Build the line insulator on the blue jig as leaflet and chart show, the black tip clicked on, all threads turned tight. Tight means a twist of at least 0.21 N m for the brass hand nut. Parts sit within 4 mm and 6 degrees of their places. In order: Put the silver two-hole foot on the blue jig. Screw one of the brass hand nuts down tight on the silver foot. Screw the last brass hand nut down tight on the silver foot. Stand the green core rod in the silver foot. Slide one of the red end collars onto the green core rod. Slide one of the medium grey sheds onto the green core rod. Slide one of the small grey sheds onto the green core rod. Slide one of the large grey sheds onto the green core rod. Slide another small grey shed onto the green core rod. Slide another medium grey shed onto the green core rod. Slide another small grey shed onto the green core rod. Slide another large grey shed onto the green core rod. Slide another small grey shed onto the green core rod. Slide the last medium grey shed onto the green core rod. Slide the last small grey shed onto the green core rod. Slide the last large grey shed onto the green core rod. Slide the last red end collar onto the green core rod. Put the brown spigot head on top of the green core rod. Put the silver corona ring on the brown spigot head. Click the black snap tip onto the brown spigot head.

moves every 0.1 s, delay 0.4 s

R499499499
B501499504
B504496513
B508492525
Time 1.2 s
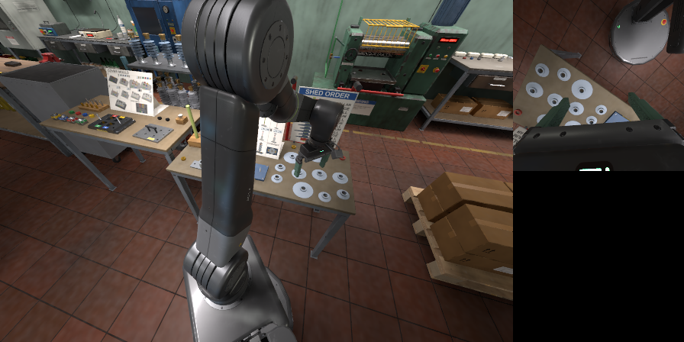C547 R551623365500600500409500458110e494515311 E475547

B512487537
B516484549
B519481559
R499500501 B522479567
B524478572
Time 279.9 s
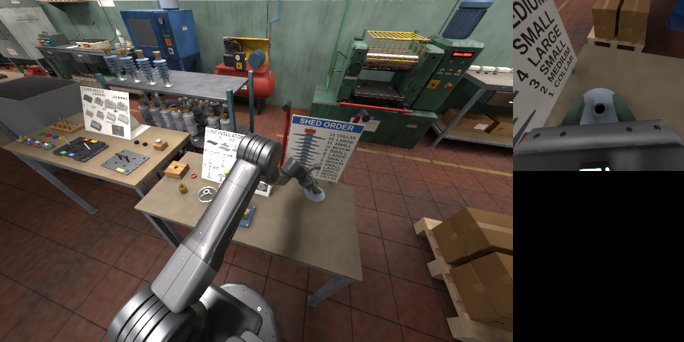C545 R582680397571571504505500400052e501577341 E438545

R499503499
hold
hold
R499499500500500500477
hold
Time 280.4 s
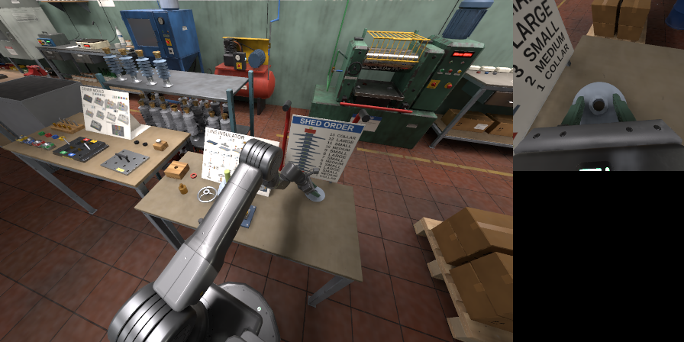C545 R582688397571571503505499400052e502583343 E438545

hold
hold
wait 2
R499499499
hold
R499499499501500500490
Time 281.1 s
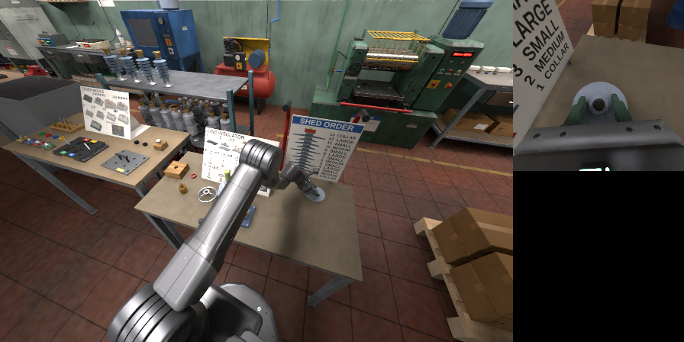C545 R582689397571571503505499400036e502583343 E438545

hold
hold
R499494499
R499487499
R497473499
R492463498
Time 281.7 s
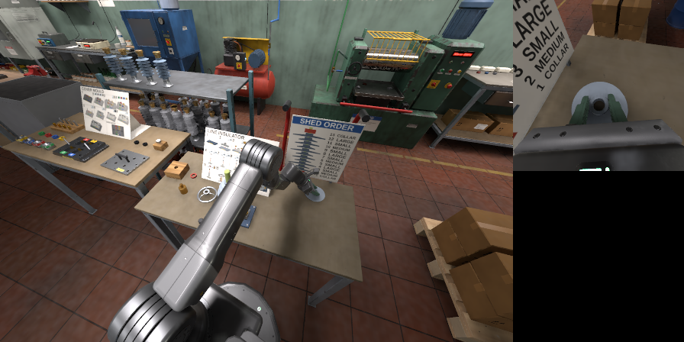C545 R582688397571571504505500400035e502583343 E438545

R482455495
R471452492499501500500
R461453490
R456457488
R453460487500501500500
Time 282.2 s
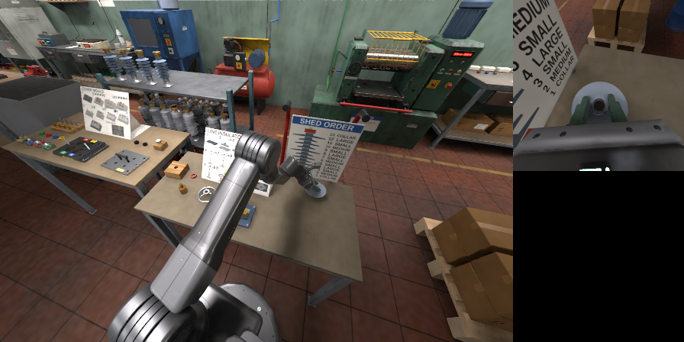C545 R581679396571571504505500400035e500575341 E438545

R452461486
R451462486
R452462486
R452462487
R452462487
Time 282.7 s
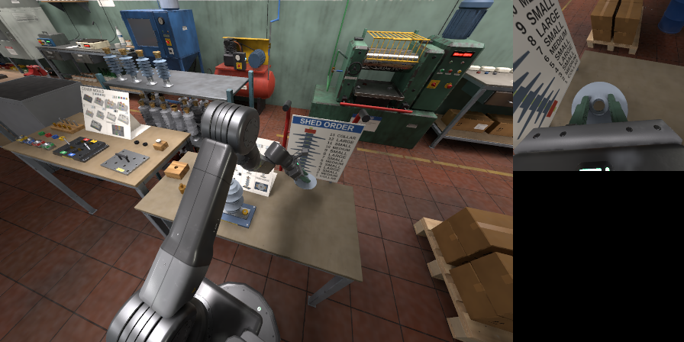C545 R559653390571571503504500400035e485551333 E438545

R452462487
R453461487500500500500
R453461488500499500500
R452461488
R451463487
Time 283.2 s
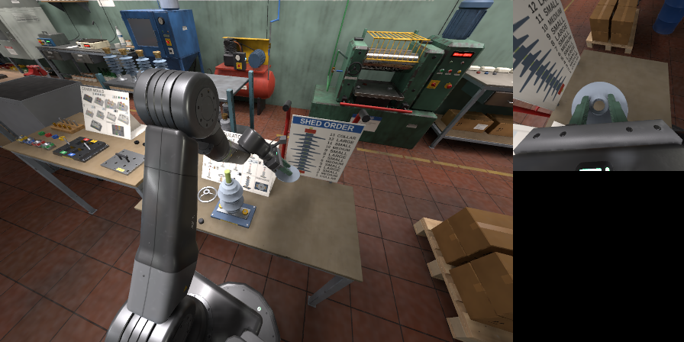C545 R533633383571571503504500400035e467533320 E438545

R450465487
R447470486499500500500
R445475485
R444484485
R445494485
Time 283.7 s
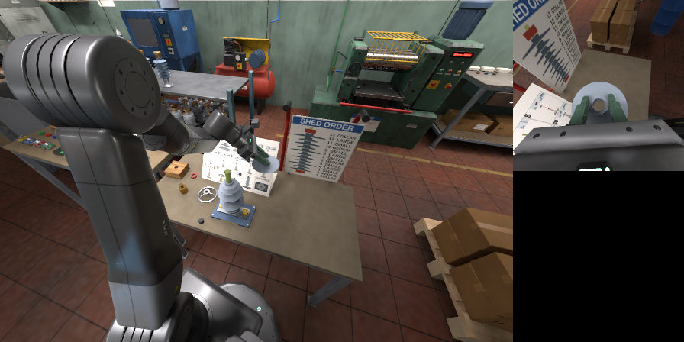C545 R508613377571571504505500400035e452520303 E438545

R455506487
R467514491500501500500
R481516495
R491513497
R498509498
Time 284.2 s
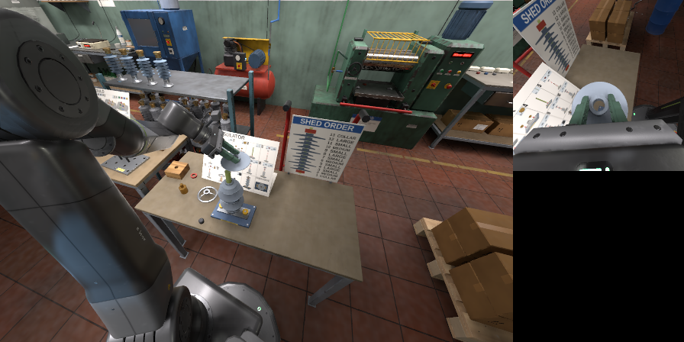C545 R480604370571570504506500400035e442515290 E438545

R499505499
hold
hold
hold
hold
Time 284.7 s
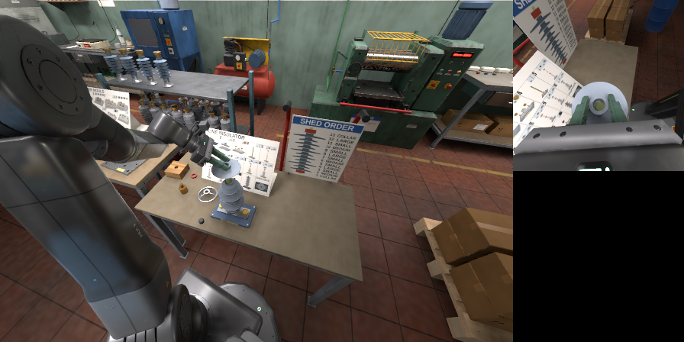C545 R473611368571570503505500400035e439516292 E438545

hold
R501499498
hold
hold
hold
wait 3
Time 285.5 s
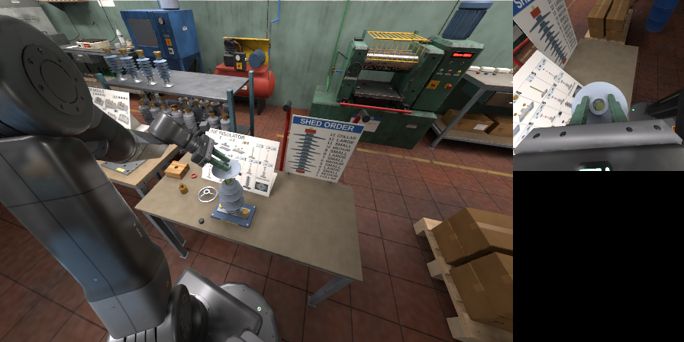C545 R473611368571570503505500400035e439516293 E438545

R500503498
R501507498
R501507498
R501506498501500501500
R500506498
R500507499
R500509499
R500509499
R499507499
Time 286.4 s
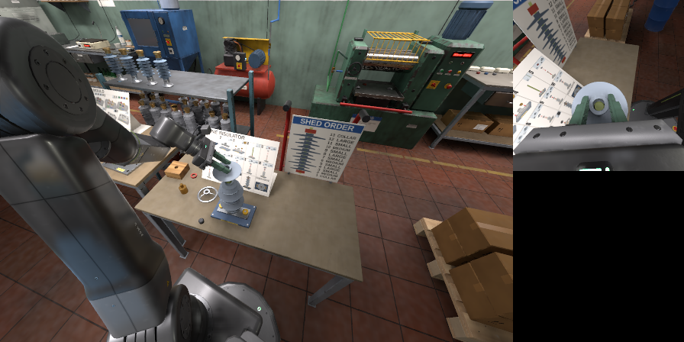C545 R473614367571571503505500400035e439517294 E438545

R499504499
hold
hold
hold
R500503499
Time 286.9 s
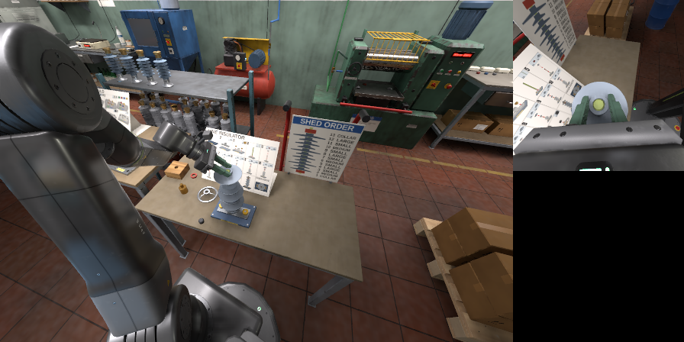C545 R473619367570571504505500400035e438518297 E438545

R500508499
R500515499
R500518499
R500515499
R499510498
R499506499
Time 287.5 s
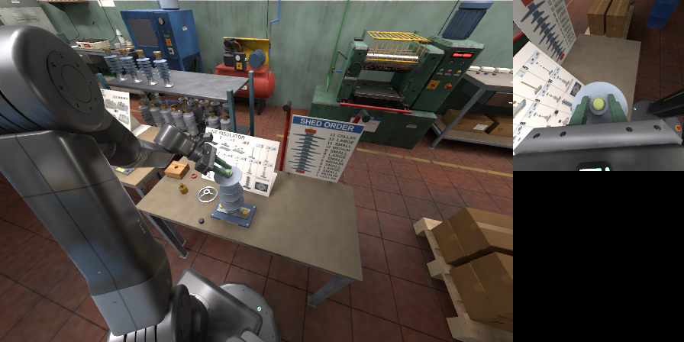C545 R473621367570571504505501400035e438518298 E438545

R500503499500500500517
R500501499
hold
hold
hold
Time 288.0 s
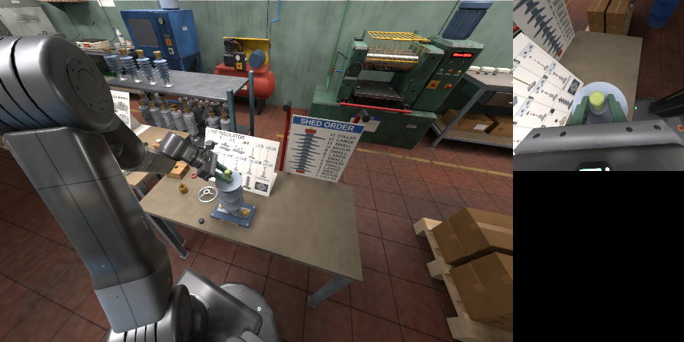C545 R473628367570571504505500400035e437521303 E438545

hold
R495497498
R487495498
R474491499500500501503
R463489502500502502500
R455493512500504505500
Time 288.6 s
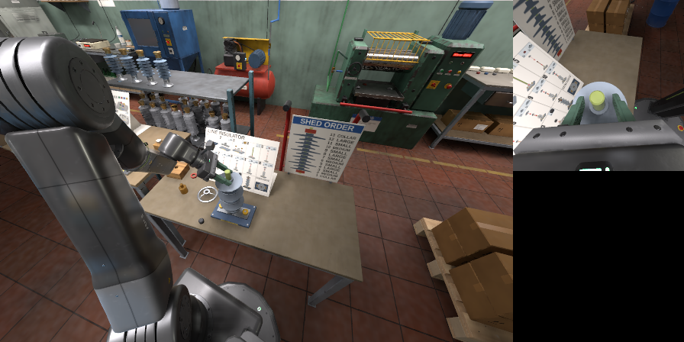C545 R473629367570571503505500400052e436521303 E438545

R450501523500506509500
R451512533500507511500
R456521538500508512500
R461528541501507514500
R464531541502506515500
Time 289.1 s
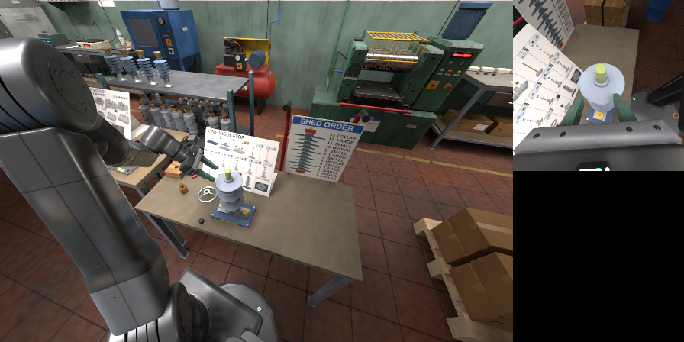C545 R458625370568573502502501400055e431521302 E438545

R466533541502505515500
R466535541502505515500
R467536541503504515500
R468536541503504516500
R468536541503504516500
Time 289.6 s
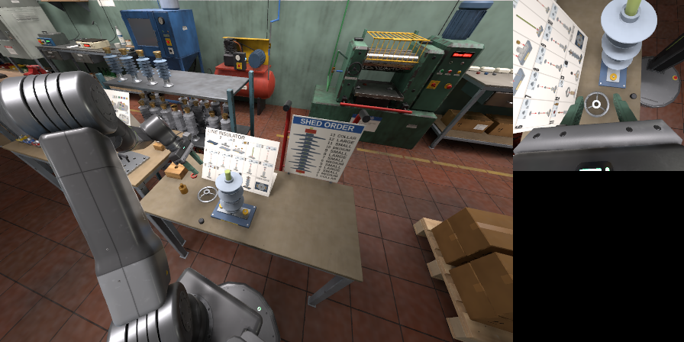C545 R433639392546588494488500401055e422533319 E438545

R469537541504504515500
R471539538504504514500
R474541535504503513500
R481539527503503510500
R487534518503503508500
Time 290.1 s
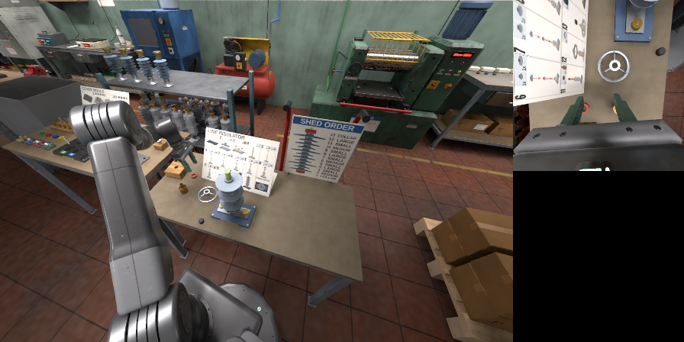C545 R414658414520598495480499402055e417552336 E438545

R494524509
R498516503502501503500
R500509501
R501505500
hold
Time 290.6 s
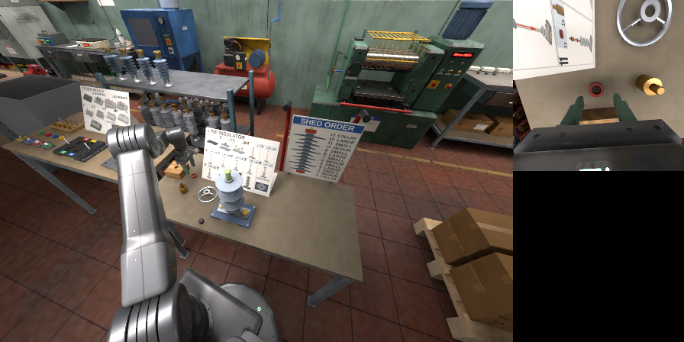C545 R403678429502600499474499403055e414573348 E438545

hold
hold
hold
hold
R501498499
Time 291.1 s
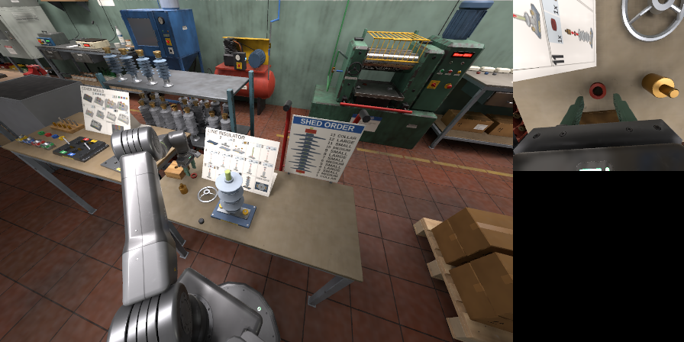C545 R403682430500600500474500403055e414577350 E438545

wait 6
R501504499
R501509499
R502515499
R502518499
R501516499
R500510499
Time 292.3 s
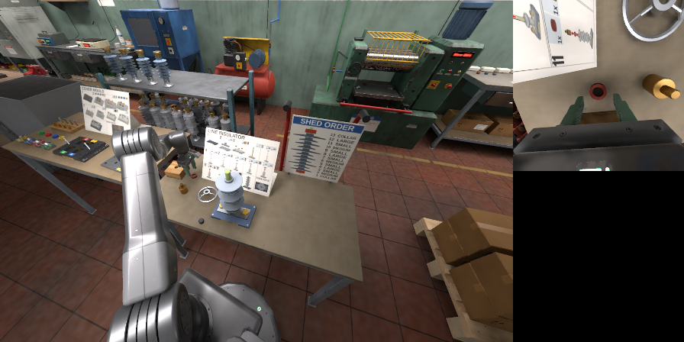C545 R403684430500600500474500403055e414577350 E438545

R500505499
R500502499
hold
hold
R501499499500500500474
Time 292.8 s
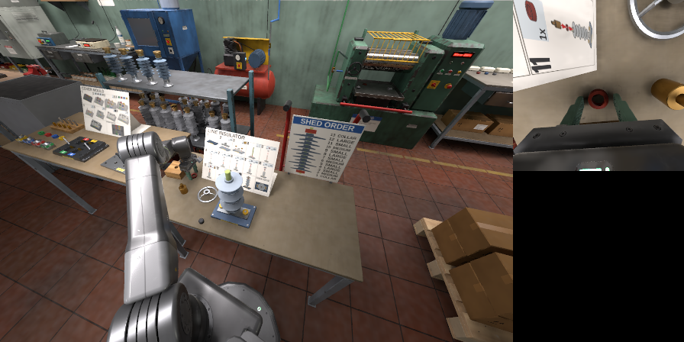C545 R404692430500600500474500403055e414582352 E438545

hold
hold
hold
hold
R500499499500500500495
hold
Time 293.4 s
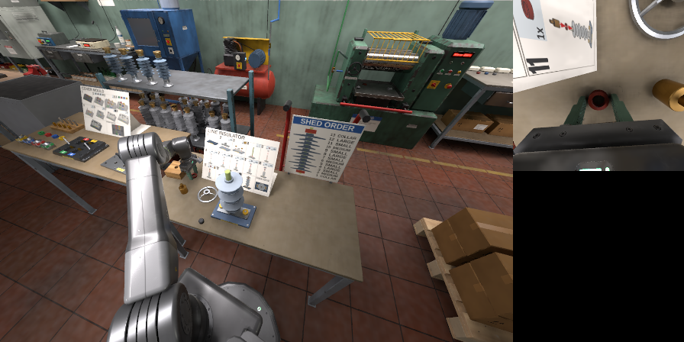C545 R404692430500600500474500403037e414583352 E438545

hold
R500499498500500501496
R500499498500500501508
R501499499500500500500
R501499499500500500490
R500499499
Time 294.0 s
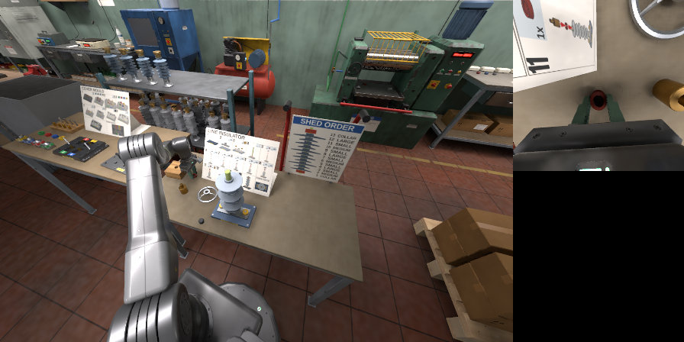C545 R404692430500600500474500403029e414583353 E438545

hold
R500499499500500500508
hold
hold
hold
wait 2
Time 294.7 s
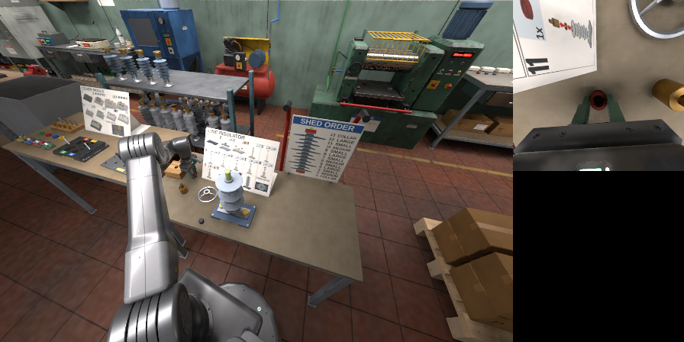C545 R404692430499600500474500404030e414583353 E438545

hold
R500493499
R501484499
R503471497
R506460494
R514450486
R522447478
R528447473
R531450470
R533452468
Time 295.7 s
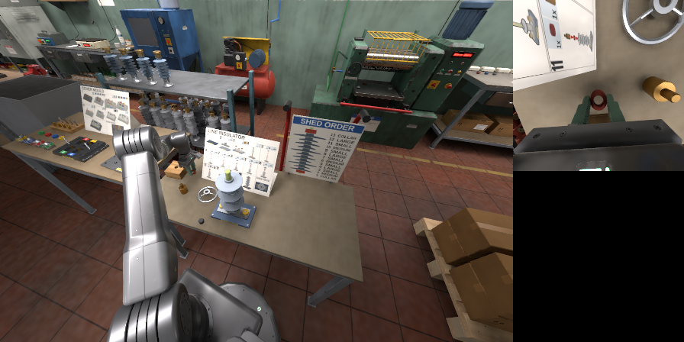C545 R405681429499600500474500404030e416575350 E438545

R534454467499501499500
R535454467
R534454467
R534454467
R534454467500501500500
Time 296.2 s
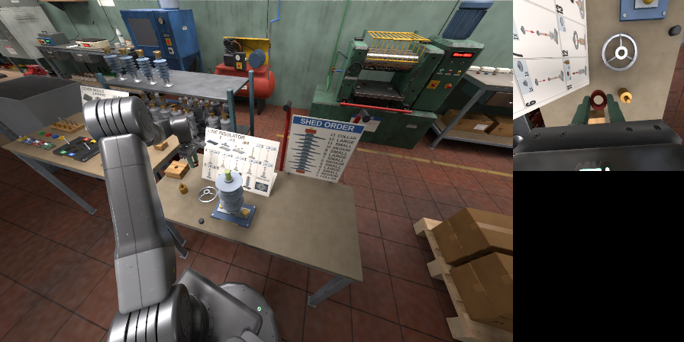C545 R419654415499600500474500403030e425548335 E438545

R536454466
R536455466
R537459465
R539463463
R542471461
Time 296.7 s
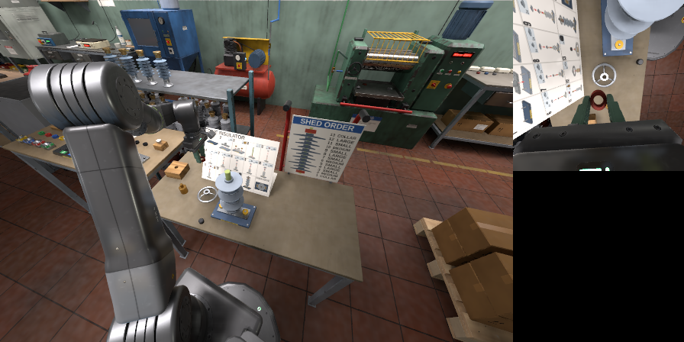C545 R435632400500600500473500404030e437528316 E438545

R543481460499499500500
R538498465
R530511473500499499500
R518516483
R508514491
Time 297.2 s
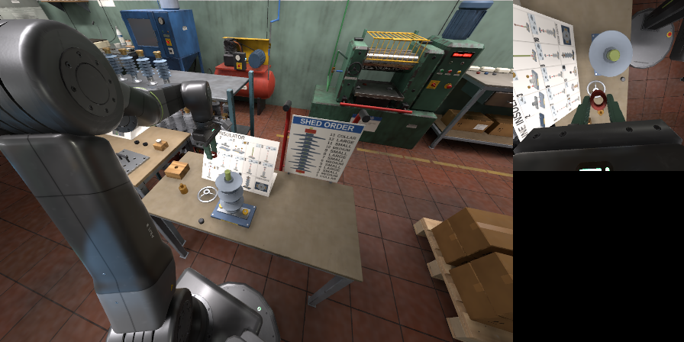C545 R458610379499600501472500404030e446516294 E438545

R502510496
R500505499
hold
hold
R500500499
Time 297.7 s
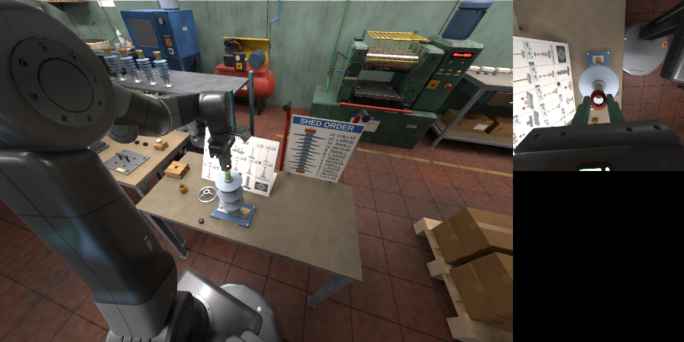C545 R471613368499600500474500404030e450514287 E438545

hold
hold
R499499499
R498499499
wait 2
R499500499
hold
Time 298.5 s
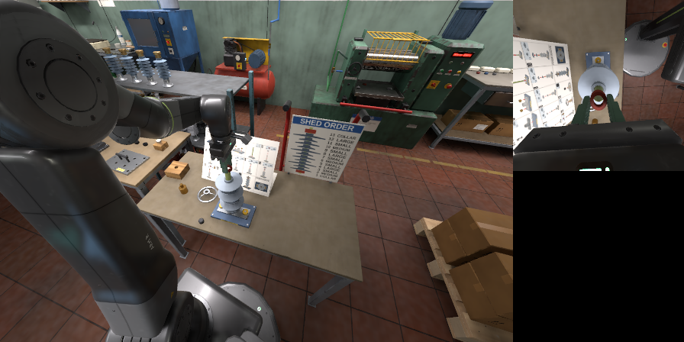C545 R471615367500600500474500404030e450514287 E438545

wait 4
R499503500
R498506500
R499507499
R499506499
R499504499
R499502499
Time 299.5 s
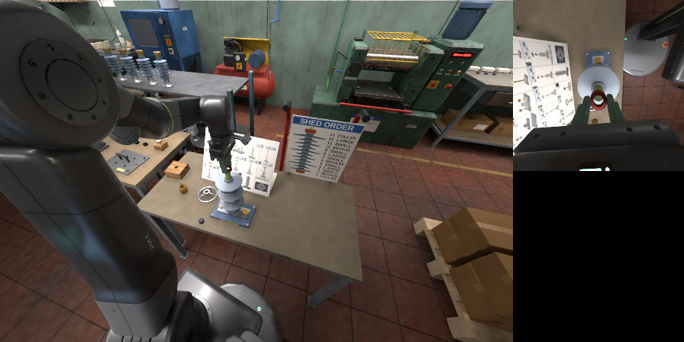C545 R471616367500600500474500404030e450514288 E438545

R500502499
R500503499
R499504499
R499504499
R499505499499500500504
R500506499
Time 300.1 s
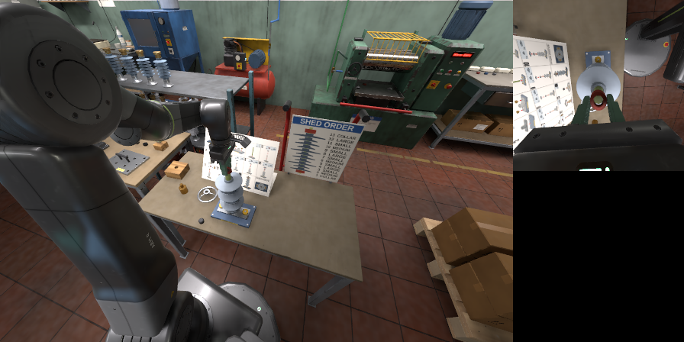C545 R471618367500600500474500404030e450514289 E438545

R500507499500500500490
R499504499501500500490
R499503499
R499503499
R500502499
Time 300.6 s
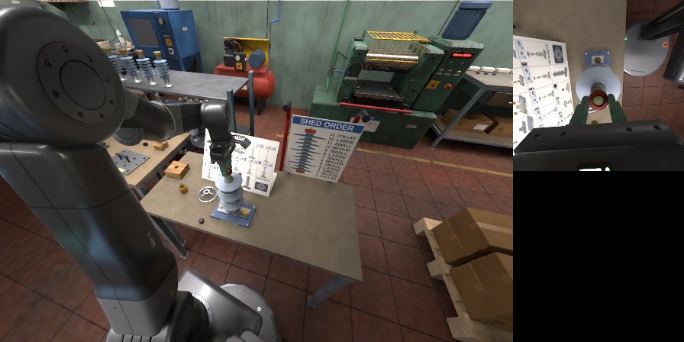C545 R471620367500600499474499404035e450515290 E438545

hold
hold
hold
hold
hold
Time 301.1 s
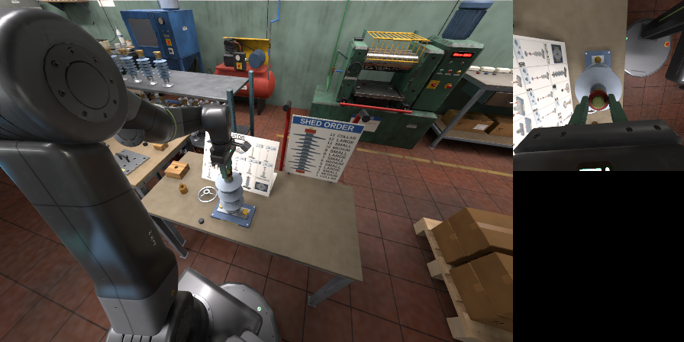C545 R471622367500600500474500404036e450515291 E438545

R499504499
R499509499
R500511499
R500511499
R500508499
R500504499500500500518
hold
R499500499
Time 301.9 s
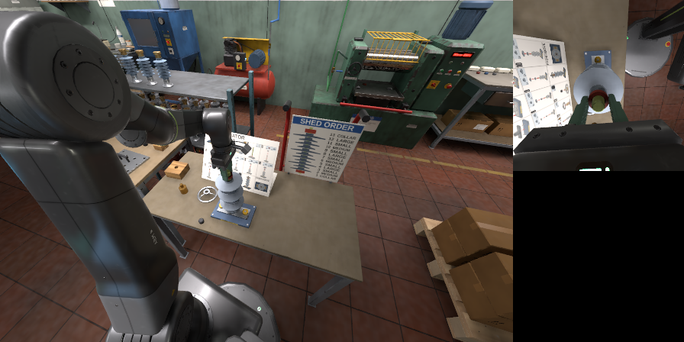C545 R471625367500600500474500404036e450516293 E438545

hold
hold
hold
R495497500
R488495502
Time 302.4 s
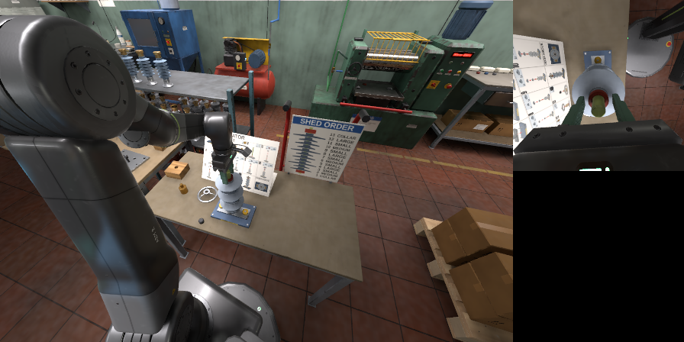C545 R471628367500600500474500404054e450516294 E438545

R477492506
R467491509
R456497514
R448505518
R446514521
R448521522
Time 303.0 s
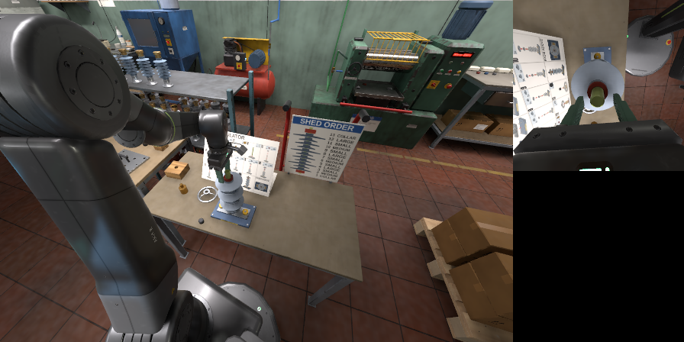C545 R466626369500600500474500404054e448516293 E438545

R451526523
R452529523500500500500
R453531522
R454533522
R456534523
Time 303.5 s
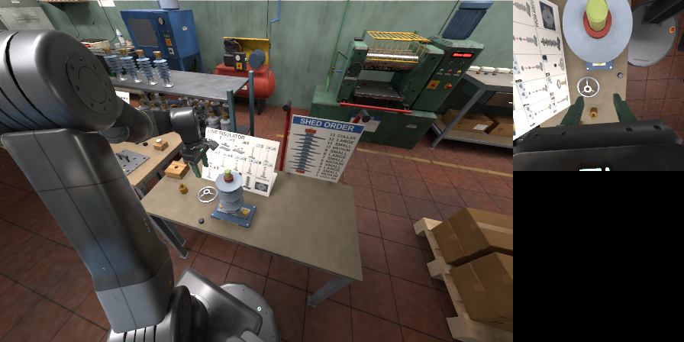C545 R440630379500600500474500404054e439520302 E438545

R458536522
R461538520
R465539517
R474536513
R483531508
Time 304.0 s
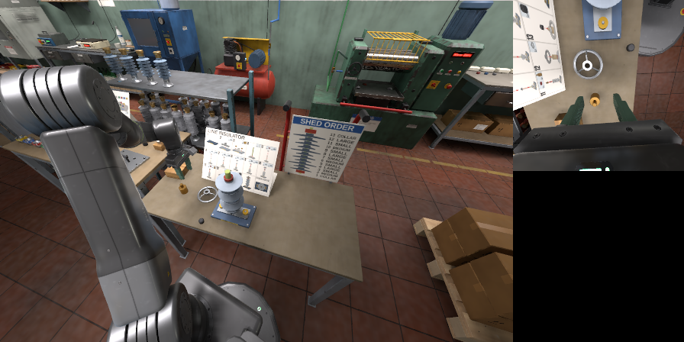C545 R415647391501600499474499404054e425532319 E438545

R492522504
R498515501
R500508500
R500504499
hold
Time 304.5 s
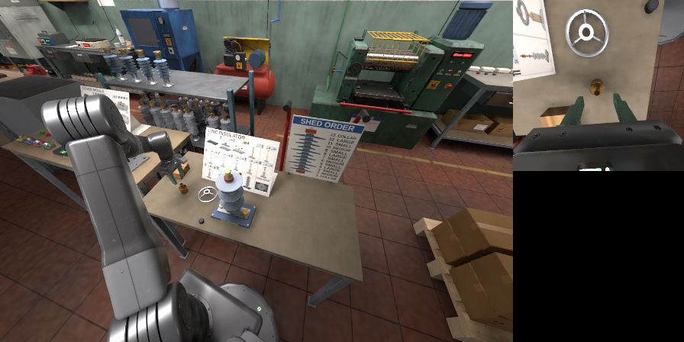C545 R399666399501600499474499404054e413548331 E438545

hold
hold
hold
R501499499
R502499499
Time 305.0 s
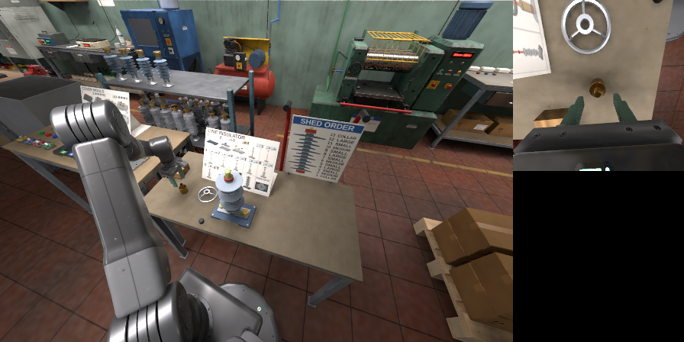C545 R398672400500600500474500404054e412551333 E438545

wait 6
R501504499
R501510499
R500518499
R500524500
R500526499
R500524499501500501500
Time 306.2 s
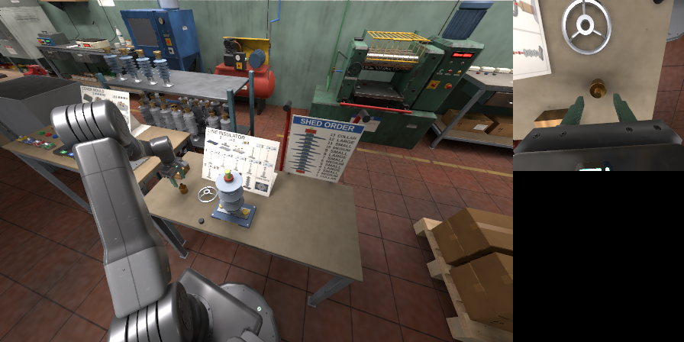C545 R398673400500600500474500404054e412551333 E438545

R500517499
R500511499
R500507499
R500503499
R501500499
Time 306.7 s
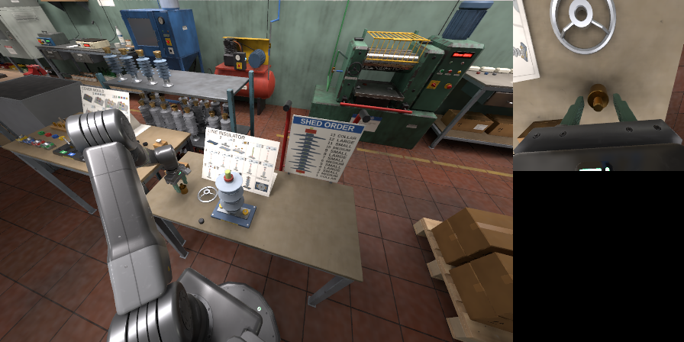C545 R398685400500600500474500404054e410559338 E438545

R501499499500500500460
R500499499500500500460
R500499499500500500460
R500499499500500500460
R501499499500500500490
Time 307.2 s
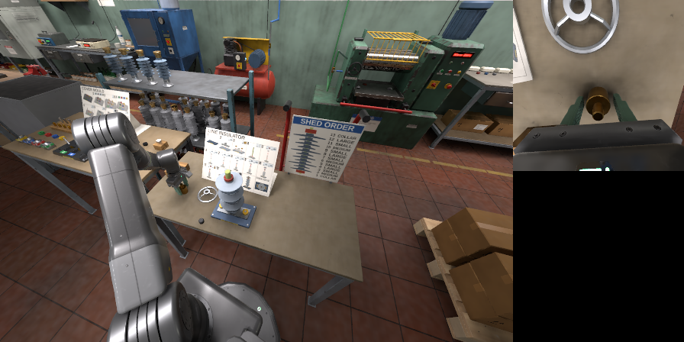C545 R398689400500600500474500404054e409561339 E438545

R501499499500500500490
R501499499500500500490
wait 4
R500493499
R501486499
R502472498
R505460497
R513451493
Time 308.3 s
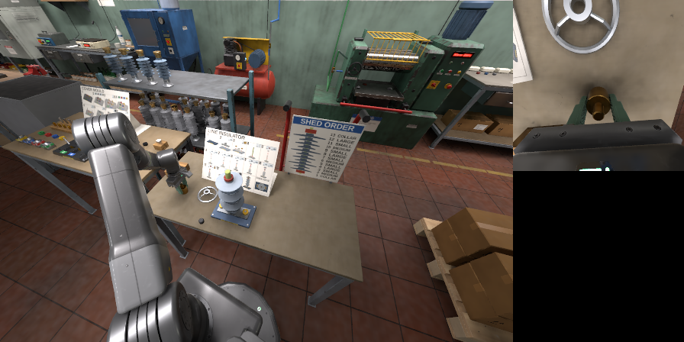C545 R398689400500600500474500404040e409561340 E438545

R522447489
R529447486
R533448484
R535450483
R536451483
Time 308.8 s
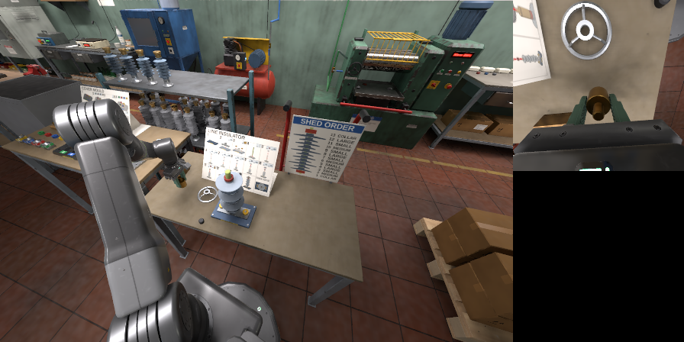C545 R402671399499600500474500404040e413550333 E438545

R536451483
R537451482500499499500
R537451482
R537452482
R538453482
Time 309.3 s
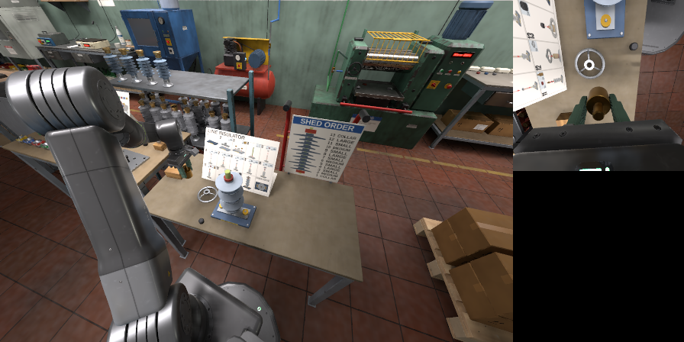C545 R420644390499600500474500404040e427532318 E438545

R539454481500499500500
R542457480
R545462479
R548473478
R549484477499501499500
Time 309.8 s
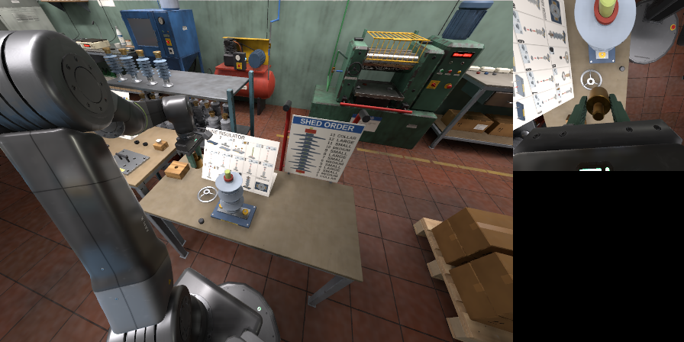C545 R438622382500600500474500403040e439519300 E438545

R542499480
R531510485500501500500
R518514491
R508512495
R502508498
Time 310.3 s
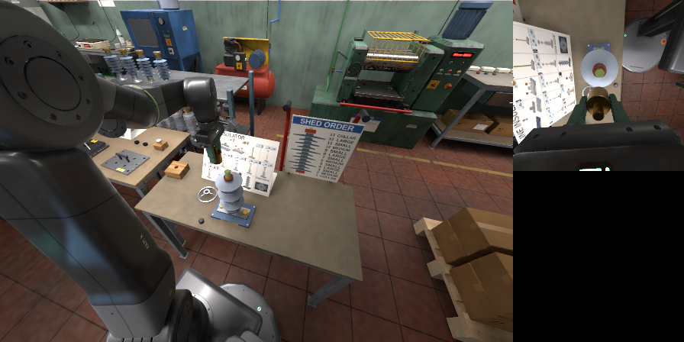C545 R462605371500600500475500403040e447514286 E438545

R500504499
hold
hold
hold
hold
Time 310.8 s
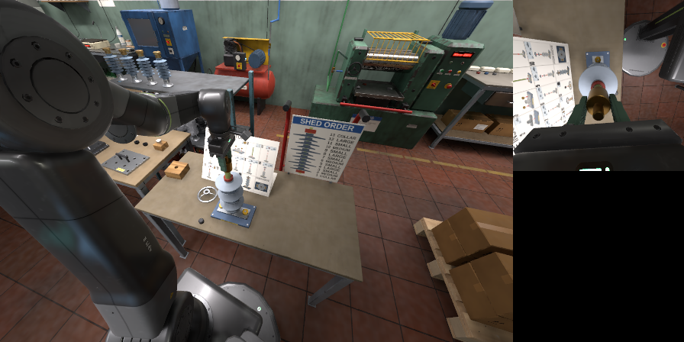C545 R471612367499600500474500403040e450513286 E438545

hold
R499499500
hold
R499499499
hold
hold
R499498499
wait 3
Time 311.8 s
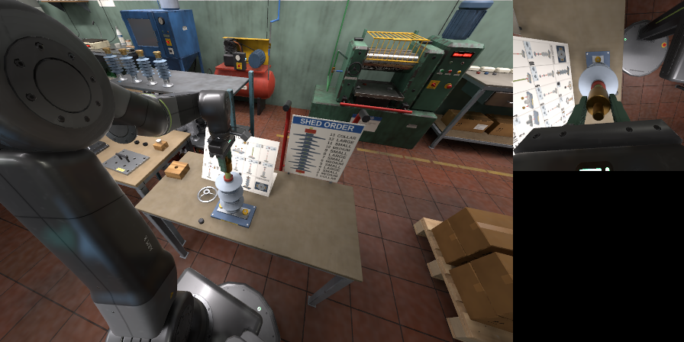C545 R471612367499600500474500403040e450514286 E438545

R499502499
R499506499500500499500
R499507500
R499507500
R499509499
R499512498
R500512499
R500511499
